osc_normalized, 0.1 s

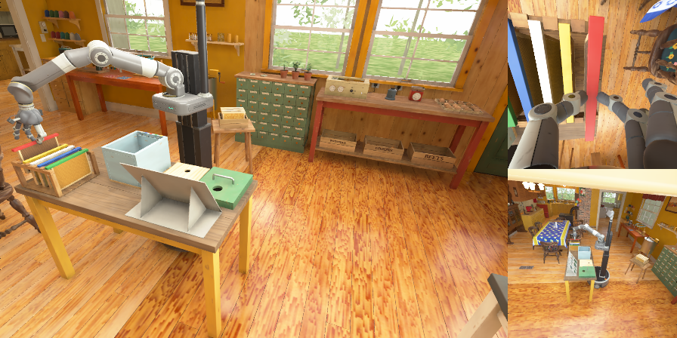R 712 -359 226, 3 -14 -99, 22 -96 14, 14, tips 0 -20 175, 30 95 176, 0 17 177, -30 102 174. Base. Camera 1236 1311 844, -75 -44 -49, -53 85 4

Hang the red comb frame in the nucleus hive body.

[0.002, 0.000, 0.132, 0.000, 0.000, 0.000, 1.00, 0.000, 0.000, 0.000, 0.000, 0.000, 0.000, 0.000, 0.000, 0.000, 0.000, 0.000, 0.000, 0.000, 0.000, 0.000]
